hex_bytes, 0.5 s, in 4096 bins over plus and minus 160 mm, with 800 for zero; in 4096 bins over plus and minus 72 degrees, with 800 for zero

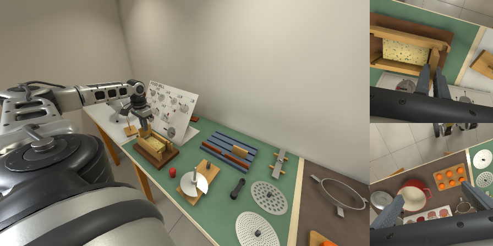R 395 69 -165, 0 100 0, -67 0 74, 110. L -207 374 511, 0 100 1, -76 -1 65, 9. Base. Head 48 34. Camera 501, 0 56 83, 100 0 0

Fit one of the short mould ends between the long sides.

800800800800800800000802803A12800800800FFB800800800800800
